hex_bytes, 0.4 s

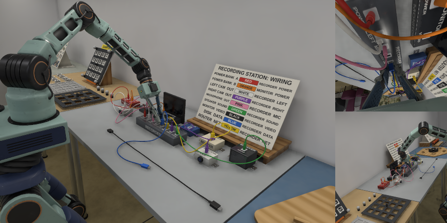R -23 458 1056, 38 81 -45, 76 0 65, 16. Base. Camera 533, 1 37 93, 100 -3 0

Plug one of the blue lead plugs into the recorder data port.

8378008487ED807810FF1800800800
